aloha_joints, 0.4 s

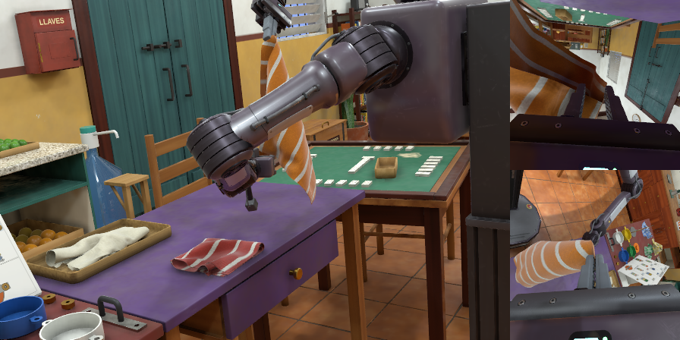R joints 130 35 -107 78 -72 76 159, 482 -71 1297, -31 70 -64, 23 71 67, 2. L joints 55 53 -93 104 10 20 59, 499 -14 987, 32 -94 -7, 95 32 1, 29. Torso joints 753. Base. Camera -427 1213 1341, 60 -77 -24, -80 -59 -11
[0.968, 0.920, -1.616, 1.822, 0.178, 0.357, 1.025, 0.26, 2.261, 0.616, -1.866, 1.358, -1.253, 1.324, 2.769, 0.02, 0.753, 0.000, 0.000, 0.000]

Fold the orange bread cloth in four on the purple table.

[0.967, 0.906, -1.610, 1.785, 0.174, 0.379, 1.032, 0.39, 2.261, 0.617, -1.865, 1.358, -1.253, 1.324, 2.770, 0.00, 0.753, 0.000, 0.000, 0.000]
